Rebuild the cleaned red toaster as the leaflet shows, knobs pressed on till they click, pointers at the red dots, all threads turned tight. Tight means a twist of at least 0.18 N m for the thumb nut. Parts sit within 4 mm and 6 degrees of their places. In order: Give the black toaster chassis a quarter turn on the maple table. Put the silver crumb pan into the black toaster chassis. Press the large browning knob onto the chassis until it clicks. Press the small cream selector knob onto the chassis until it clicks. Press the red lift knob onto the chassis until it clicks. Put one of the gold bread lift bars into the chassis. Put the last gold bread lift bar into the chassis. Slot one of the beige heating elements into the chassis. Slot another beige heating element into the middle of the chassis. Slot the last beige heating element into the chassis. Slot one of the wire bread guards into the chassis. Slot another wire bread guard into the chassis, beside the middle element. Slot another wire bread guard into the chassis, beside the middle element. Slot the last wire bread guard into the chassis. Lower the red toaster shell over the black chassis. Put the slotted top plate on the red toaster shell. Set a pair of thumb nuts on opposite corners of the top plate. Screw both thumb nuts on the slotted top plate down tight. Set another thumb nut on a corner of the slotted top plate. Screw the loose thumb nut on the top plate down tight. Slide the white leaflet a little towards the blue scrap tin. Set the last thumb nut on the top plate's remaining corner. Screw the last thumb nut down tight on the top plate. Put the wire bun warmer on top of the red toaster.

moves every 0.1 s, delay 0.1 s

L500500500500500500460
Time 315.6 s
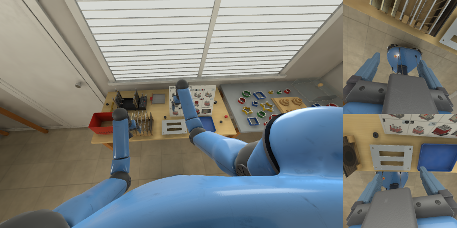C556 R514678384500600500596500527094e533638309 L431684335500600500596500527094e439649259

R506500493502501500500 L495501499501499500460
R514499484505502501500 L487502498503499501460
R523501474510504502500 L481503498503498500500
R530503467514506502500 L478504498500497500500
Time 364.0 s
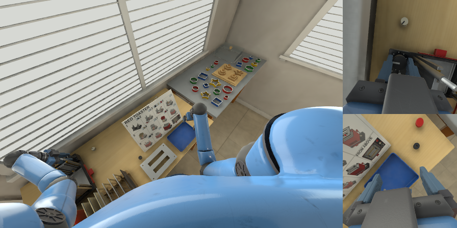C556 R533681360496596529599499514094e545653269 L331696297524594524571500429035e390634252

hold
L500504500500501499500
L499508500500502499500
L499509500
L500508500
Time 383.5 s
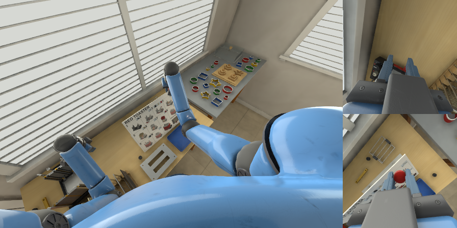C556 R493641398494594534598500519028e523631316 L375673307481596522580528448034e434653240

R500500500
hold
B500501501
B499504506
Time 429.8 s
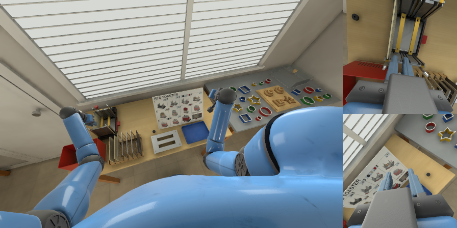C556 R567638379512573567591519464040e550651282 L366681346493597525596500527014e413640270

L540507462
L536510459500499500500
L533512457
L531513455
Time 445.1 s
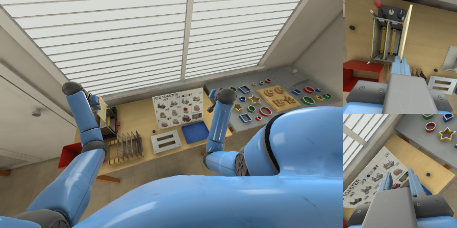C556 R567638379512573567591519464040e550651282 L375657368494597525597500526003e413629286

L499518498
L500509498
hold
hold
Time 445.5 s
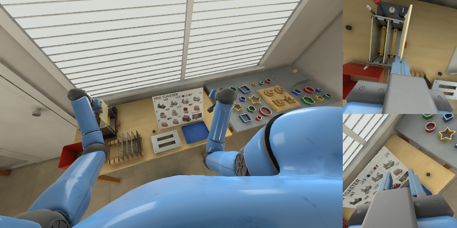C556 R567638379512573567591519464040e550651282 L374664368493596525597500526003e414630285

hold
L500501498502500501500
L501503497504499501500
L501505497504499501500
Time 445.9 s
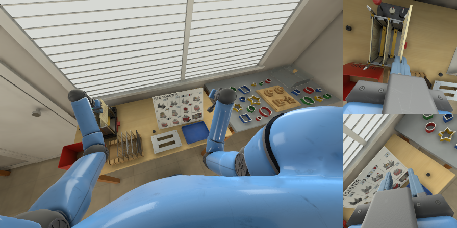C556 R567638379512573567591519464040e550651282 L375665367492596528596500527003e415632283

L500505498503500501500
L501506498
L501505499500500500500
L500505500498500499500
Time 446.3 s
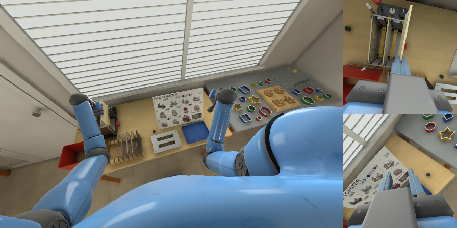C556 R567638379512573567591519464040e550651282 L375668366491595530596500527003e416634281

L499504501497500499500
L499502503497500499500
L500500503497500499500
hold
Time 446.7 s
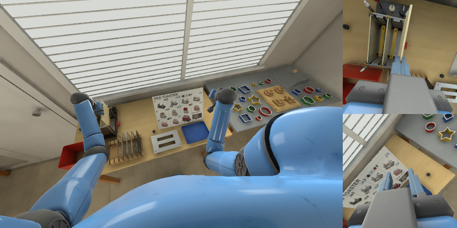C556 R567638379512573567591519464040e550651282 L375669367493596525596500527003e414631283

L500499500
hold
hold
L500511500
L500523500
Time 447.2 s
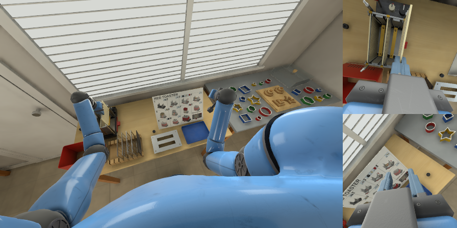C556 R567638379512573567591519464040e550651282 L375673368493597525596500527003e414631284

L500530500
L500532500
L500533499
L500531499
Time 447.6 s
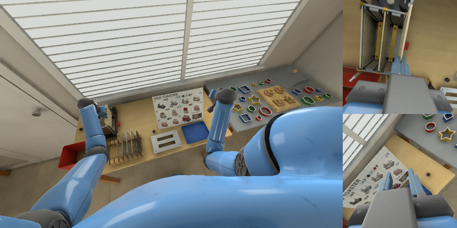C556 R567638379512573567591519464040e550651282 L374685368493597525596500527003e415633282

L500525499
L500518500
L500513500
L500510500
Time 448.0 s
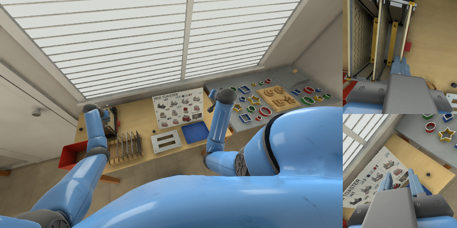C556 R567638379512573567591519464040e550651282 L374695368493597525596500527003e415633282

hold
L501502499
hold
hold
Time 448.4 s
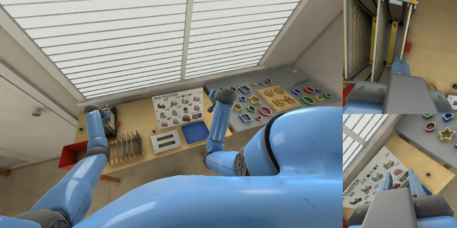C556 R567638379512573567591519464040e550651282 L374696368493596525596500527003e415633282

L500502499500500500511
hold
hold
hold
L500497500
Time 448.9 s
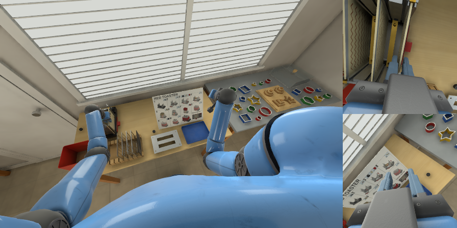C556 R567638379512573567591519464040e550651282 L374696367493597525596500527014e415633282

L500486500
L501473499
L505462491
L511459481500500500503
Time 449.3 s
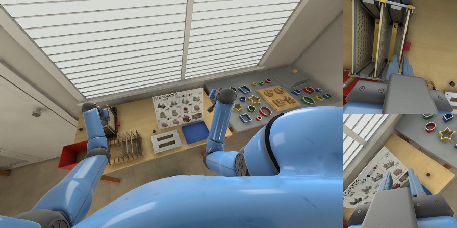C556 R567638379512573567591519464040e550651282 L375686366493596526596500527014e416635280

L517467469
L521479460
L524494455500499500500
L527506453
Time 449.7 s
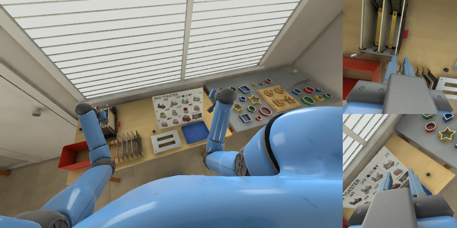C556 R567638379512573567591519464040e550651282 L384676350492596526596500527017e423644267

L528512454
L528513455499500499500
L529514455
L529514456
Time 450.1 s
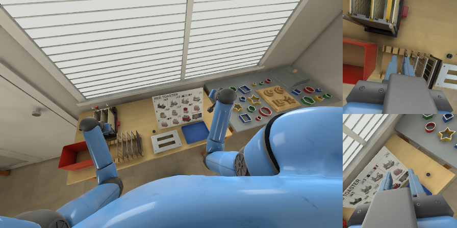C556 R567638379512573567591519464040e550651282 L398682327493596526596500528017e434652247

L527511459499499500500
L523509463
L517507473
L511504483
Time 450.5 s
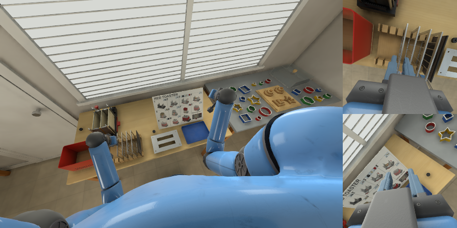C556 R567638379512573568591519464040e550651283 L407685313492596525596500528017e442654230

L506502492499500499500
hold
hold
hold
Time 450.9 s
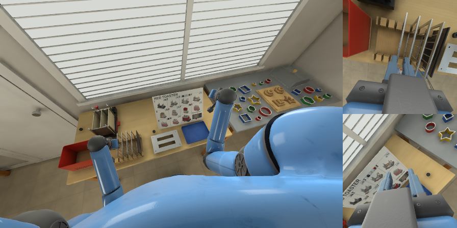C556 R567638379512573567591519464040e550651282 L408685312493597525596500528017e443654228

hold
hold
L498511499501501499500
L496522498501502498500
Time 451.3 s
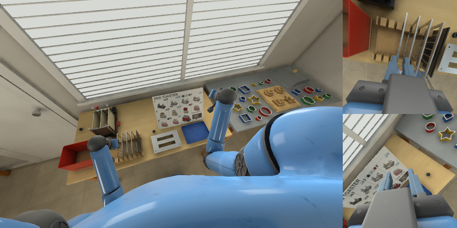C556 R567638379512573567591519464040e550651283 L407687312494597525596499528017e443654227

L497522499
L499516500
L500509499
hold
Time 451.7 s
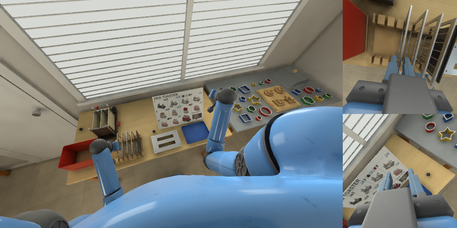C556 R567638379512573567591519464040e550651282 L407695311495597526596498527017e444654226

L500500500500501500500
L500500500500501500483
hold
hold
